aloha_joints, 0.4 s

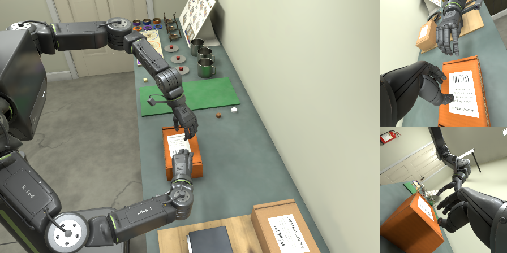R joints 37 39 -49 71 -38 59 70, 539 -116 116, 24 70 -67, -4 70 71, 14, tips 8 25 102, 23 53 108, 4 51 105, -10 52 102, -23 53 92. L joints 83 21 -97 83 78 -53 10, 552 -6 141, -9 16 -98, -57 80 18, 36, tips 13 -16 105, 18 -65 105, 3 -64 106, -10 -64 102, -23 -65 92. Torso joints 831. Base. Camera 488 -756 889, 9 72 -69, 99 -14 -2
[1.443, 0.369, -1.695, 1.453, 1.368, -0.933, 0.183, 0.45, 0.013, -0.016, 0.105, 0.018, -0.065, 0.105, 0.003, -0.064, 0.106, -0.010, -0.064, 0.102, -0.023, -0.065, 0.092, 0.644, 0.677, -0.847, 1.241, -0.671, 1.029, 1.228, 0.18, 0.008, 0.025, 0.102, 0.023, 0.053, 0.108, 0.004, 0.051, 0.105, -0.010, 0.052, 0.102, -0.023, 0.053, 0.092, 0.831, 0.000, 0.000, 0.000]

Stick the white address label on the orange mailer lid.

[1.481, 0.779, -1.674, 1.832, 1.354, -0.946, 0.200, 0.56, 0.013, -0.010, 0.105, 0.018, -0.068, 0.106, 0.003, -0.068, 0.106, -0.010, -0.068, 0.102, -0.023, -0.070, 0.092, 0.602, 0.853, -0.835, 1.471, -0.668, 0.909, 1.370, 0.31, 0.011, 0.022, 0.104, 0.020, 0.057, 0.106, 0.004, 0.055, 0.105, -0.010, 0.057, 0.102, -0.023, 0.058, 0.092, 0.832, 0.000, 0.000, 0.000]
